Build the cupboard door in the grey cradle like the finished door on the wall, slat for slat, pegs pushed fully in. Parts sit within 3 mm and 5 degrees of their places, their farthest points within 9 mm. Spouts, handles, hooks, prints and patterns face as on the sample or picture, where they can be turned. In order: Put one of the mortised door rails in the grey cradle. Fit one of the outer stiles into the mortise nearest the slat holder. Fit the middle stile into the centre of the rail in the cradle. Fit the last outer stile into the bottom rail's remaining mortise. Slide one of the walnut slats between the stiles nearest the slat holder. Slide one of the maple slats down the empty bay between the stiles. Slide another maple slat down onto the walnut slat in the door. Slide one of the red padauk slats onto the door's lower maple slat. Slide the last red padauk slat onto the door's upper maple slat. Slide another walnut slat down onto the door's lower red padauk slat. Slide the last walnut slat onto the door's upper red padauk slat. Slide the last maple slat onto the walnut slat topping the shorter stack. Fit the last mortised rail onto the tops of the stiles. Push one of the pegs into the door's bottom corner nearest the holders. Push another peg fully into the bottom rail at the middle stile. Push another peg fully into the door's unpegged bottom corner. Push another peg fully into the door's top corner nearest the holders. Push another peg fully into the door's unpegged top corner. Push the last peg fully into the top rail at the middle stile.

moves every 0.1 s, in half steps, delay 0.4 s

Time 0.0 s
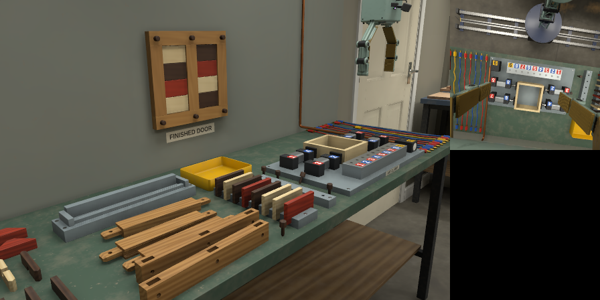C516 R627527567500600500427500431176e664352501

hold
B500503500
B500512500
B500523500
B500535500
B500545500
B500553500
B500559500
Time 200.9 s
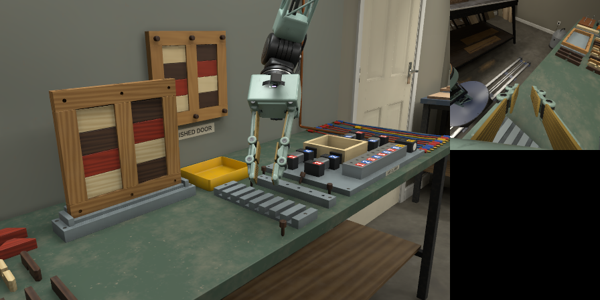C516 R526572446480572434404500529036e579407465

R502516500
R500508500500500500500
R498502500500500500500
hold
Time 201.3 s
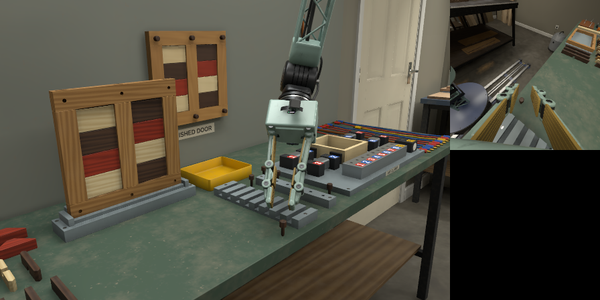C516 R531583444478570432405499530036e576413471

hold
hold
R504514500500500500494
R508526500500500498500
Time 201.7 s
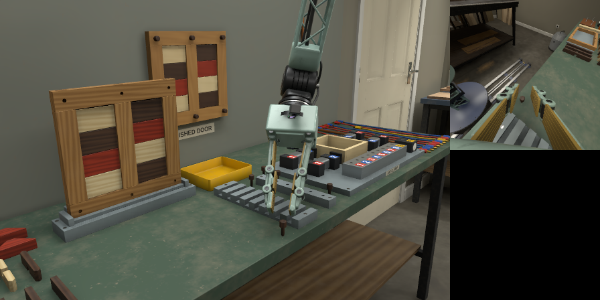C516 R531585444479570432404499529036e576414471

R506532500
R502526500
R500518502
R500512502
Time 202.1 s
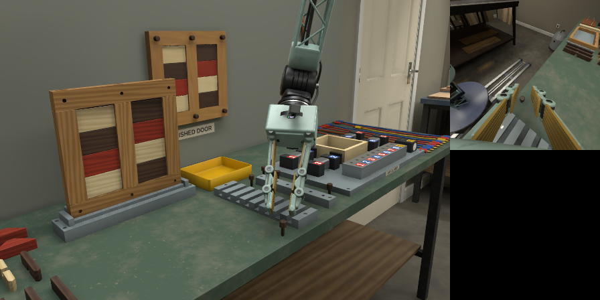C516 R532588444479571432404500529035e575416473

R500506500
hold
hold
hold
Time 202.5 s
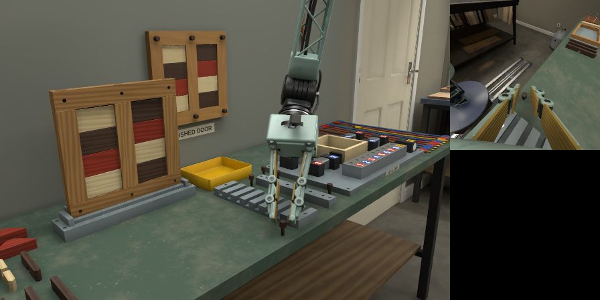C516 R532592444479571432404500529030e573420475

R500500500500500500478
hold
hold
hold
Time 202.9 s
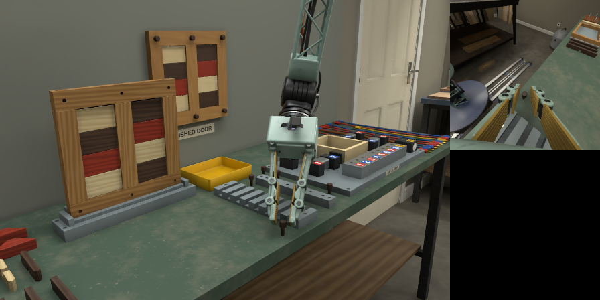C516 R532592444479571433404500529030e573420475

hold
hold
R500496500
R500478500
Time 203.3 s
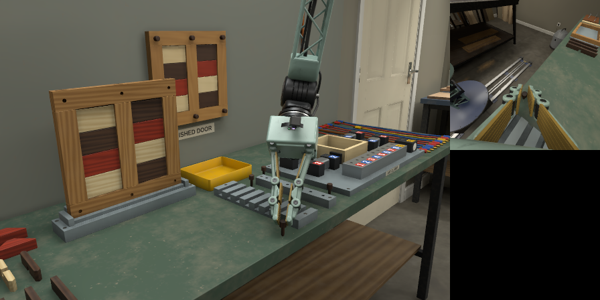C516 R532592444479571432404500529014e573420475

R500458500502498500500
R492448506512494503500
R481450513522490505500
R473466519530486506500
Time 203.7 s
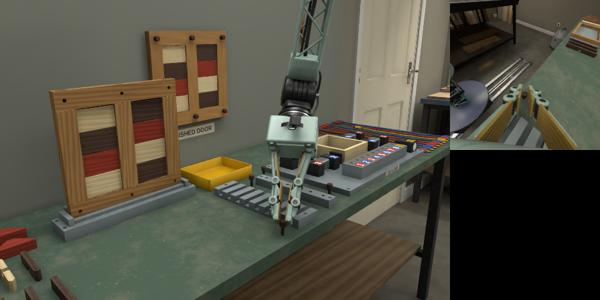C516 R532590444479571432404500530014e574418474

R471484523534484506500
R469498524536484508500
R467502524536484508500
R467504526538484508500
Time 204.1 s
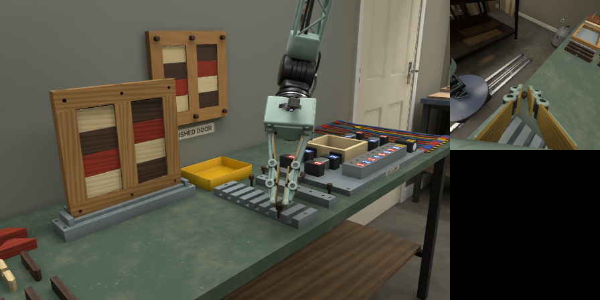C516 R529581447481579442403493523014e577406462

R467506526538484508500
R467506526538484508500
R465508526538484508500
R463508526538484508500
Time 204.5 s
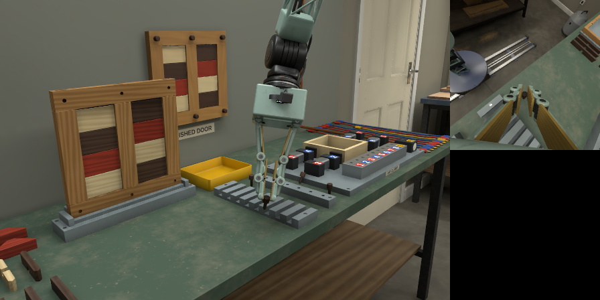C516 R522581452483590460401484507014e576399451

R463508528538482508500
R463506528538482508500
R463508528538482508500
R462508530538484510500
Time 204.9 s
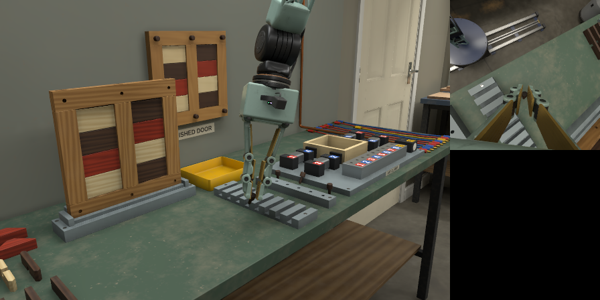C516 R514582458481597482403479490014e573396441

R460508532536482510500
R460508532536482508500
R458508532536482508500
R456508532538482508500
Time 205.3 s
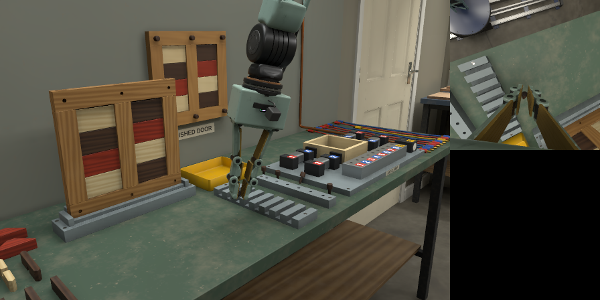C516 R505584465476597506407479470014e569395434

R456510532538482510500
R454510534538482510500
R454510534536484510500
R452512538536484510500
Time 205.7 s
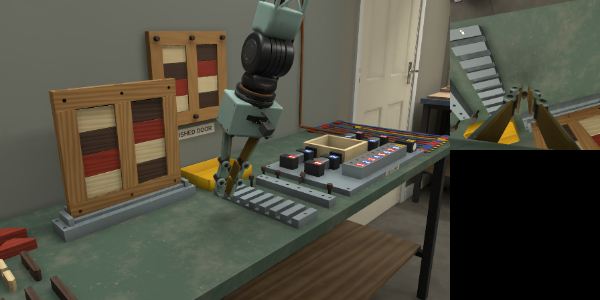C516 R496585472469591526414484452014e563398430

R450514542536482510500
R450516543534484510500
R452516542528488509500
R462514534518494507500
